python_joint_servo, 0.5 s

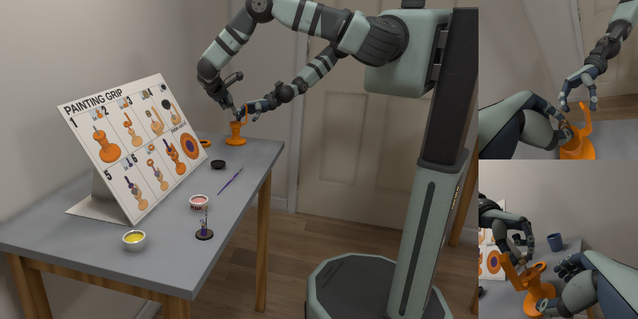R joints 80 12 53 76 -20 1 -16, 526 141 875, -25 87 -42, 96 27 -1, 48, tips 13 9 105, 18 70 106, 3 70 105, -10 70 102. L joints 114 22 -11 77 -56 -28 -23, 525 209 914, -33 -39 -86, -76 65 0, 6, tips 13 -26 104, 13 -53 105, 5 -37 55, -9 -36 49. Torso joints 743. Base. Camera -244 1151 1258, 57 -72 -40, -78 -62 0
right.servo_j([1.403, 0.210, 0.922, 1.327, -0.351, 0.016, -0.274])
right.gripper.move(0.048)
right.move_thumb(0.013, 0.009, 0.105)
right.move_index(0.018, 0.070, 0.106)
right.move_middle(0.003, 0.070, 0.105)
right.move_ring(-0.010, 0.070, 0.102)
left.servo_j([1.994, 0.380, -0.186, 1.352, -0.978, -0.490, -0.401])
left.gripper.move(0.006)
left.move_thumb(0.013, -0.026, 0.104)
left.move_index(0.013, -0.053, 0.105)
left.move_middle(0.005, -0.037, 0.055)
left.move_ring(-0.009, -0.036, 0.049)
torso.move(0.743)
base.move(0.000, 0.000, 0.000)

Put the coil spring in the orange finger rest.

right.servo_j([1.403, 0.210, 0.922, 1.326, -0.351, 0.016, -0.273])
right.move_index(0.018, 0.070, 0.105)
right.move_middle(0.003, 0.069, 0.105)
right.move_ring(-0.010, 0.071, 0.102)
left.servo_j([1.973, 0.385, -0.181, 1.341, -0.978, -0.482, -0.411])
left.gripper.move(0.000)
left.move_thumb(0.013, -0.033, 0.103)
left.move_index(0.014, -0.047, 0.103)
left.move_ring(-0.009, -0.036, 0.048)
